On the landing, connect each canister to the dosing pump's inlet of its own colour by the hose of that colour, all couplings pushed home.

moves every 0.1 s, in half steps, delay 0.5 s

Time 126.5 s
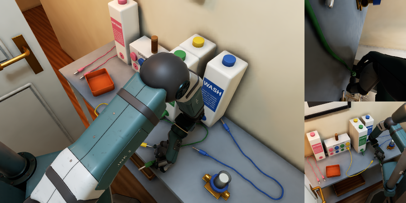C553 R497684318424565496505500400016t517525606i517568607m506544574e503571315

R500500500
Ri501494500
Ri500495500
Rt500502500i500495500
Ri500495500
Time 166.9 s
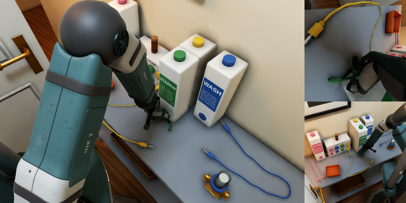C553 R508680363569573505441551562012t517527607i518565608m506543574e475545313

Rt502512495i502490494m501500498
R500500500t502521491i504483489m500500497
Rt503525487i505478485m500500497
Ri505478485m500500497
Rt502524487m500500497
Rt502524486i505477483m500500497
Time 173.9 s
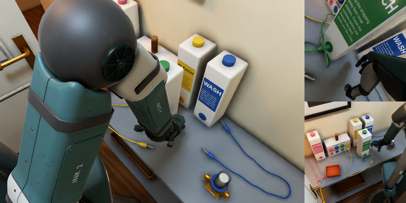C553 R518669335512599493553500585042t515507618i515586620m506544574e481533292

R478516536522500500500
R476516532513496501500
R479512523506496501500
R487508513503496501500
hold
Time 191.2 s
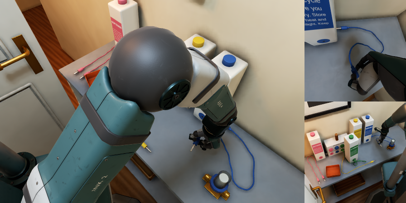C553 R534669327440579513577561481003t518533606i518558608m506545563e497541290

R495502508501466494500
hold
hold
hold
R495502508500474496500
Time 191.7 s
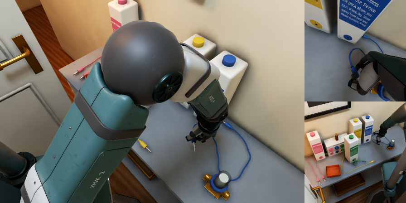C553 R532670329450585483579553531003t518533606i518558608m506545563e495540292

R493504514501448490500
R490506518500436488500
R490506518500436488500
R490506518499436487500
R489504516499436487500
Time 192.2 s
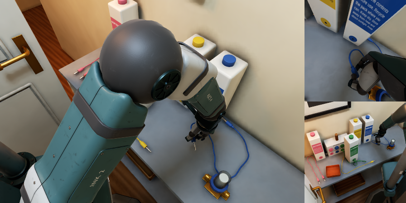C553 R532670330453586478576551540003t518533606i518558608m506545563e494540292

R488504518499436487500
R486506519499436487500
R486506519497436485500
R485506517497436485500
R484504515497438485500
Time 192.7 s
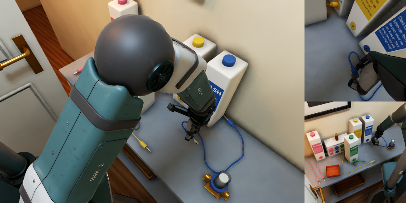C553 R531672334482589458546545577003t518533606i518558608m506545563e492540296

R485506517496438483500
R484506515496442483500
R484506515497446485500
R485506514496452486500
R486508516497456488500
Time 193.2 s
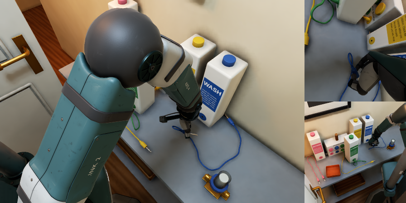C553 R529673338517588456507544590003t518533606i518558608m506545563e488540299

R490510518497460488500
R490510518498464489500
R491510520498468489500
R492512522499472491500
R494516523498478494500
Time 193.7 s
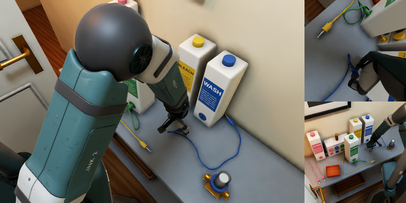C553 R526674343551581472466550580003t518533606i518558608m506545563e485540301

R496516524500482496500
R500514522501488497500
R499512517499494498500
R499506510500498500500
R498502504t500506497i502490494
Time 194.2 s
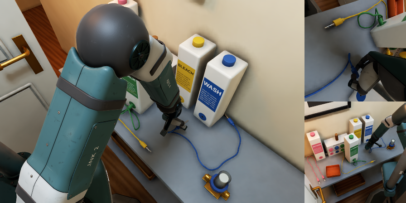C553 R525677348565575488449555565003t518533606i518558608m506545563e484542305

hold
hold
hold
R511500498497498499500
R523500495493496500500
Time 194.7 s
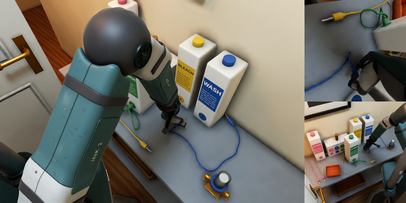C553 R525680353567574492445557561003t518533606i518558608m506545563e485545309

R532500494491494501500
R536500493489492502500
R538500492491492501500
R534500494491494501500
R530500495492496503500
R526500495494496502500
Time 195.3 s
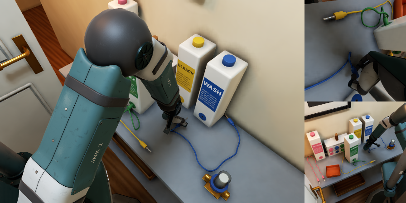C553 R526680353567573492444558560003t518533606i518558608m506545563e485546308

R522500500496496500500
R517500504
R512500504
R508500505
hold
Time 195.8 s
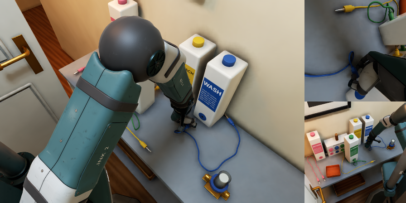C553 R535680351567574489440562551003t518533606i518558608m506545563e490548308

hold
hold
hold
hold
R504500502500498500500
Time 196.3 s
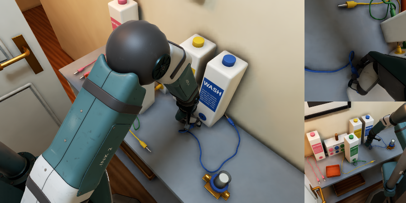C553 R539680352567574489439563548003t518533606i518558608m506545563e492550308

R505500504
R506500506
R506500506
R506500506
R509498506
R509500506
R507500507
R508500509
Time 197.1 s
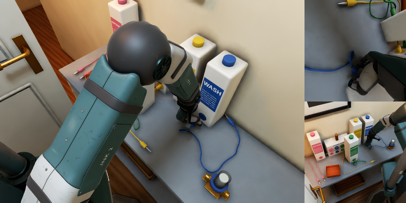C553 R540680353567573489439563548003t518533606i518558608m506545563e492550308

R508500509
R507500507
R507500507
R506500506
Rt499507496i502489493
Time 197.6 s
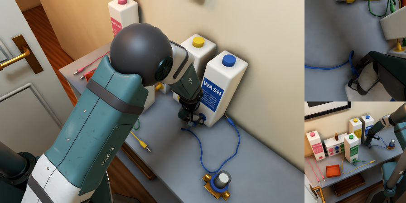C553 R542680354567573489439563548003t518533606i518558608m506545563e493552309

Rt499509495i503487492
Rt499511494i503486491
Rt500515492i504482488
R504500502t501520488i505479484
R506498506t501521487i505478483
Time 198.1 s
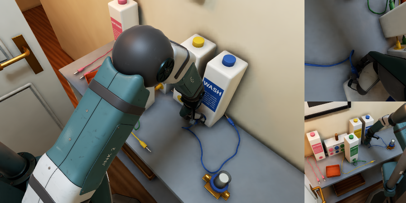C553 R544680356567573489439563548003t519533606i518558608m506545563e493553310

R507498507
R511498510500500500500
R512498511
R512498511
R512498511
R512498511
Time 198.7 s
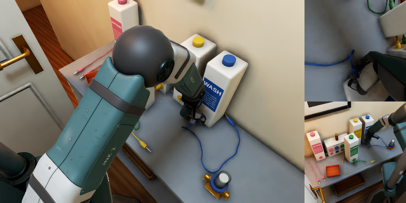C553 R544680356567574489439563548003t519533606i519558607m506545563e494553310

hold
R507498507
hold
hold
R502498503t500520488i505479484
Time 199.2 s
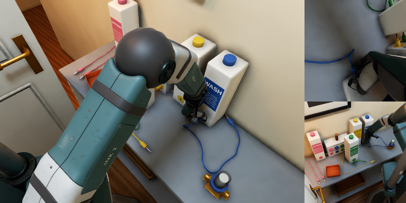C553 R546680358567574489439563547002t519534606i519558608m506545563e494554310

R501498502t499515492i503483489
Rt500505498i501494497
Rt500499500i500501500
R501498502t500496501i499503500
Rt500495501i500504500
Rt499493499i499507499m500499505
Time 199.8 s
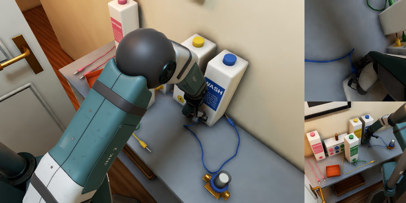C553 R546680358567574489439563547002t519534606i519558608m506545563e495555311

Rt499496499m500499506
Rt499499499i499503500m500500506
R499500498t499502500m500500506
R491500489503504498500m500500506
R481500481508510497500t500504500i501497500
R475500476509512496500t500504499i501496499m500500501
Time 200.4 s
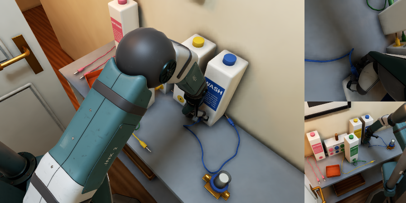C553 R547680359567573489439563548010t519528607i518563608m506544564e494554310

R476500477509512496500t500503500i500497500m500500501
R484500486508508497500t500504498i500495498m500500499
Rt500500501i500500501m500500501
Rt500504499i501495498m500500499
Rt500502501i500496501m500500501
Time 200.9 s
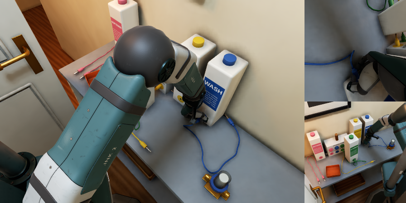C553 R545680357567573489440563550012t517528606i517566608m506544573e494553310

Rt500503501
Rt500502501i500497501
Rt500503500i501496500
Ri501495500
Rt500503500i501495500
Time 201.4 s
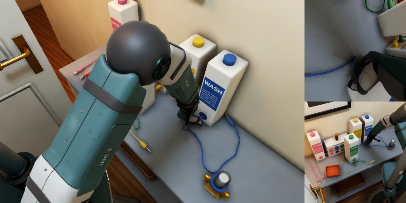C553 R541680354568572489445560558005t518532606i518561607m506544574e492550308

Rt500498500i500495500
Rt500499499i500499499
Rt501506497i501494497m500500499
Rt501510495i502492495m500500497
hold
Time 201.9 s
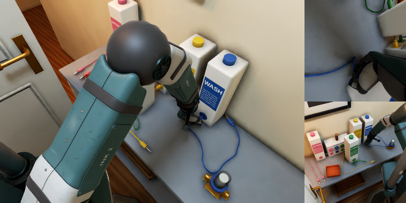C553 R541680354568572489445560558000t518536606i519555608m506544574e492550308

R504500502t500509496m500500497
R506500506m500500497
R508500509m500500497
R510500512t500510495i497492495m500500497
R513500513t500512494i497491494m500500497
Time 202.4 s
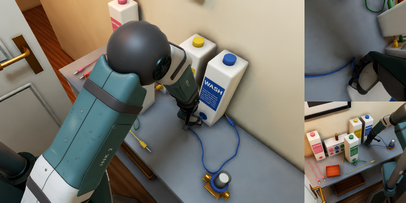C553 R541680354568572489445560558000t518536606i520552608m507544573e492550308

R514498515500500500500t500513493i498489493m500500497
R517496515t501515492i501487492m500500497
R515496516t501516490i501485490m500500497
R515496516t502517490i503485490
R515494516m500501498
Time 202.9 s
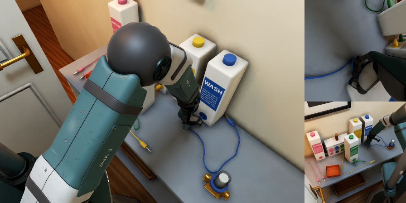C553 R542680354568573488445561558000t519537606i524551607m507544569e492551309

R515494516i503485490
hold
hold
hold
R515494516
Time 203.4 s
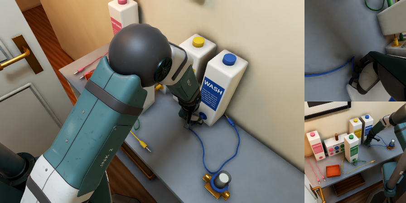C553 R543680355568573488445561557000t518537605i520552607m507544564e493552309

R518494517
R518492517
R515490516
R515490516
hold
hold
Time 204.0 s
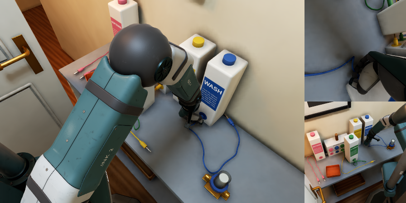C553 R543680355568573488445561557000t518537605i519552607m507545563e493552309

R516492518
R520494520
R521494522
R521494522
hold
R517494520
R508490509
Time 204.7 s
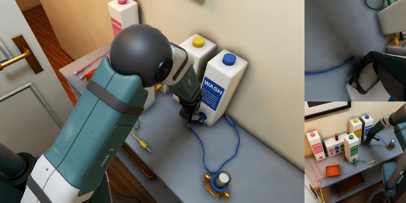C553 R544680355568573488445561557000t518537605i519552607m507545563e493552309

R497488499
R496490498t501510494i502492494m500500502
Rt500499499i499506499m500499506
R497492499500500500500t499489501i498515500m500499510
R498494501t499487500i498516500
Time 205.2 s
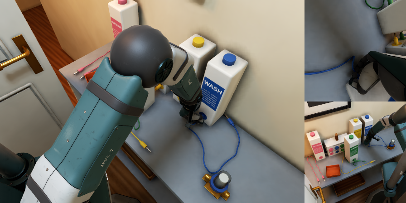C553 R544681356568573488445561557000t518537605i520552606m507545563e493552309

Rt499488501i498514500
Rt500495500i500505500m500500503
R499500498
Ri500498500
hold
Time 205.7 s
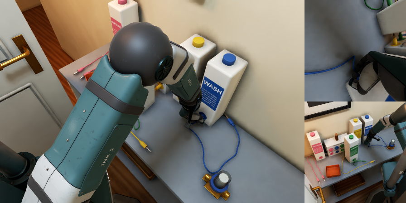C553 R543679355568572489445561558004t517533606i518562607m507543570e493551308

hold
R493486497
R485472491t499496500i499504500
R471458485504508502500
R465454482508518505500
R469470485513530506500t500498500
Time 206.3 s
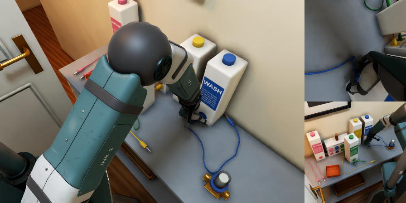C553 R543679355568572489445561558016t517525606i517569607m507543574e492551308

R475492487517542508500i500501500
R480510491519550511500
R482514490522552512500
R478512488522552512500
R477508486523552514500
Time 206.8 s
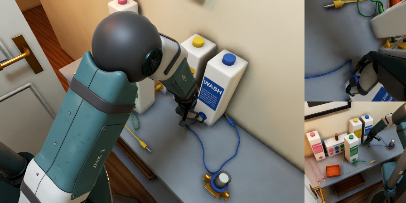C553 R538672353566574487448558562021t516522606i517572608m507543574e488543304

R475504487523552514500
R474502486526552514500
R473502484526552514500
R475504483524550515500
R475504483525550517500
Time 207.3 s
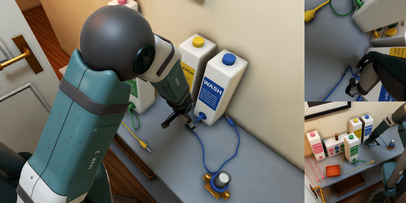C553 R531673349551583475477541588023t517521606i517573608m507543574e486541302

R475504483527550516500
R476504482527548516500
R478504484525544517500
R481504486521536515500
R482504488518530512500
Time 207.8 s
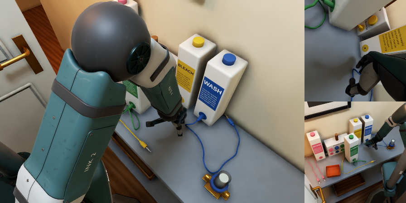C553 R524674346529593476514521597023t517521606i517573608m507543574e484539300

R486502490514522510500
R491502494510516508500
R498500497505508504500
R499500498
hold
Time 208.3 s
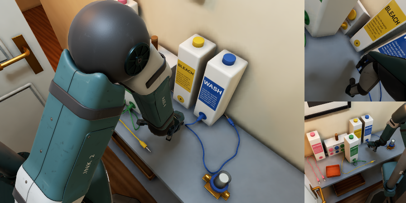C553 R517675342506600493554503584023t517521606i517573608m507543574e484538299

hold
B499500500
B490500500
B475500500
B460500500
B452500501
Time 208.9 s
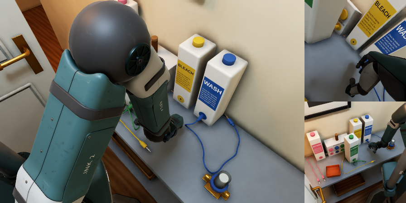C553 R515676341500600500564500577023t517521606i517573608m507543574e484538299

B453500501
B462500501
B478500500
hold
hold
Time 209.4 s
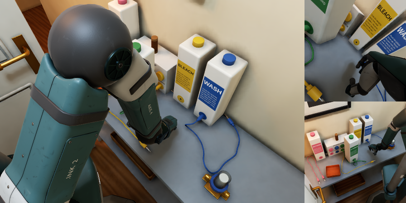C553 R506676338500600500564500577023t517521606i517573608m507543574e476538296

hold
hold
hold
hold
hold
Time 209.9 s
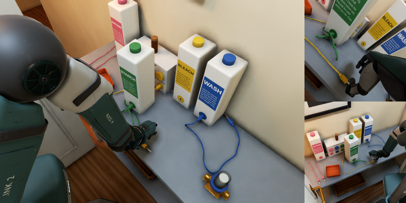C553 R490676333500600500564500577023t517521606i517573608m507543574e460538292

R494508499
R490518495500498500500
R487530494
R485534495500498500500
R488536496
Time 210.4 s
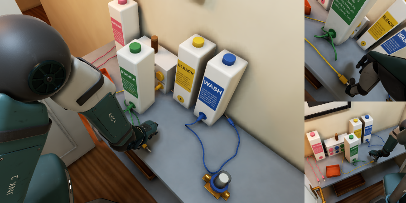C553 R491676334500600500564500577023t517521606i517573608m507543574e460538292

R493534497
R497528499
R500522500
R500518500
R499514498
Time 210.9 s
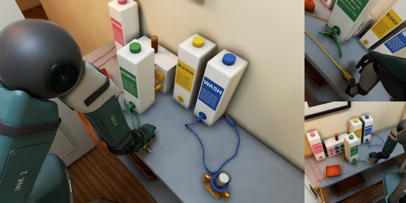C553 R488681333500600500563500578023t517521606i517573608m507543574e463542296

hold
hold
R500500500t500505500i500495500
hold
hold
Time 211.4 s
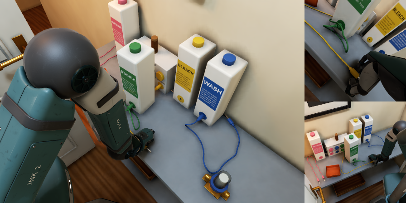C553 R487688333500600500563500578023t517521606i517573608m507543574e466548300

Ri500495500
Rt500501500
Rt501502500i501495500
Rt501503500i501495500
Rt501503500i501495500
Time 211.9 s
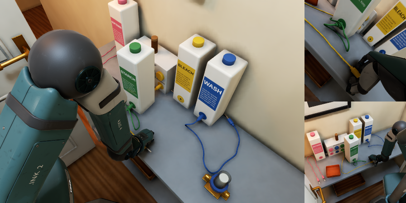C553 R487689332500600500563500578017t517524606i517569607m507543574e467549301

Rt500504500i500495500
Ri500495500
Rt500504500i500495500
Rt500499500i500499500
Rt500501499i500498499m500500499
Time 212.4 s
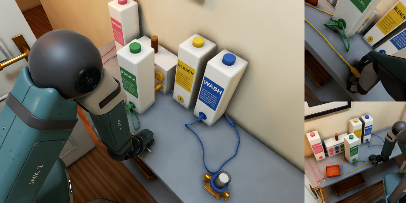C553 R487689332500600500563500578010t518528606i518563607m507543574e467549301

Rt501504497i501496497m500500497
hold
Rt500505498i501494497m500500497
Rt500504499m500500497
Rm500500497
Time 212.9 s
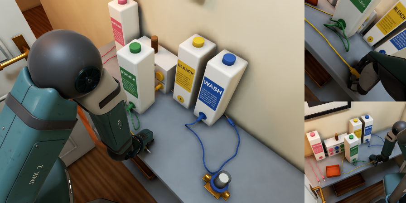C553 R487689332500600500563500578006t517530607i518559608m507543574e466549301

Rm500500497
R501500502
R506500506t500502498i501495498m500500497
R513500513t500502499m500500497
R519500519t500501499i501496499m500500497
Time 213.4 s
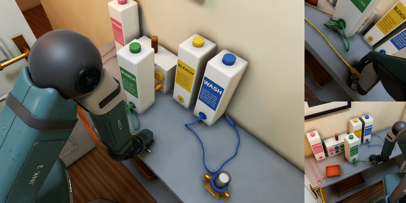C553 R487689332500600500563500578003t518533606i518559608m507544570e467549301

R524500523m500501498
R525500524m500501500
R524500523499498498500m500500501
R518500517490476485500t499500499m500500502
R513500513483454470500t500500499i500497498
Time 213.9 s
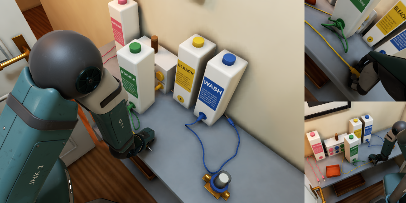C553 R488689334500600500563500578003t518533606i518559608m507544566e467549301

R505500508481444463500m500500502
R502500503483444459500
R500500500487448458500
R497500499492452458500
R497500499495458456500
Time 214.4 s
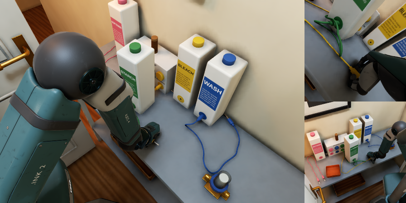C553 R495689340507600496554500584004t518532606i519558608m507544566e467550301

R500502500498462456500
R500502500501468457500
R497502499503472457500
R497502499505476456500
R499502498506480461500
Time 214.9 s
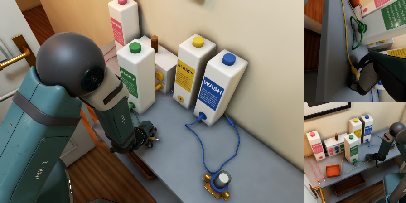C553 R497688340546589496509500600005t518531606i518559608m507544567e466552304

R500502500502494484500
R502500499499506513500
R502500499496516531500
R503500501495520537500
R500500500496514527500
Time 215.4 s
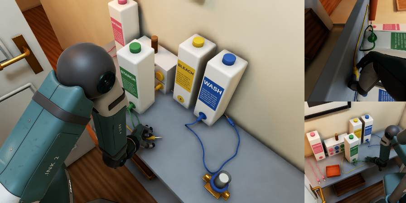C553 R497687341576564514482500598004t518532606i518559608m507544567e469561310

hold
hold
hold
Ri500498500
Ri500499500
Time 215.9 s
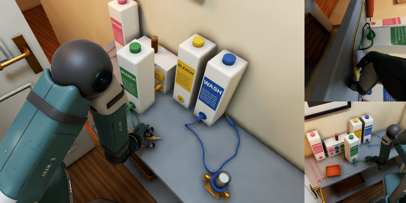C553 R497688341566575506491500600004t518532606i518559608m507544567e468558309

Rt500498500i500502500
Rt500496500i500503500
hold
hold
Rt499505500i500496500m499499507
Rt499505500
